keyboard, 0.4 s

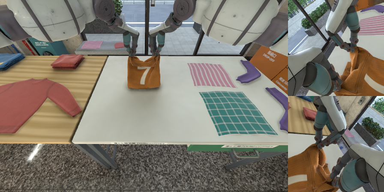R 69 303 603, 0 100 0, -67 0 74, 0, tips 19 53 152, 32 65 154, 4 63 155. L -70 306 606, 0 100 -1, -67 -1 -74, 0, tips 20 -52 153, 30 -62 155, 6 -63 154. Base. Head 0 48. Camera 1274, 0 74 67, 100 0 0

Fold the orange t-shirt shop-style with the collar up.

R> d1 f54 w53 L> d1 f54 w52
